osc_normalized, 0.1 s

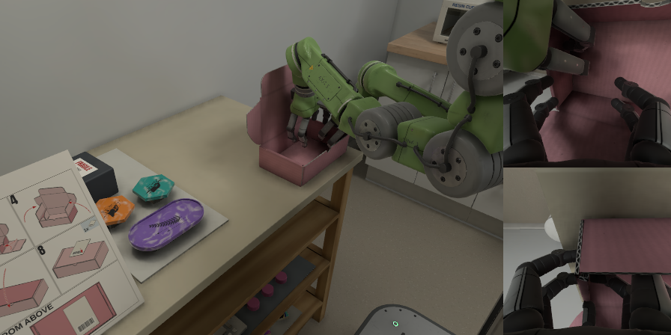R 487 -119 20, 45 -3 -89, -1 100 -4, 5, tips 18 -11 128, 18 10 126, -18 9 130, -18 -12 129. L 525 -61 61, 6 -32 -95, 0 95 -32, 87, tips 18 47 147, 18 -56 145, -18 -53 146, -18 47 147. Base. Camera -2 785 603, 54 -62 -57, -75 -67 1

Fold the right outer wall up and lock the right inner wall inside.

[0.000, 0.000, 0.000, 0.000, 0.000, 0.000, 1.00, 0.000, 0.000, 0.000, 0.000, 0.000, 0.000, 0.000, 0.000, 0.000, 0.000, 0.000, 0.000, 0.000, 0.000, 0.000, 0.000, 0.000, 0.000, -0.12, 0.000, 0.000, 0.000, 0.000, 0.015, -0.005, 0.000, 0.009, 0.000, 0.000, 0.000, 0.000, 0.000, 0.000, 0.000]
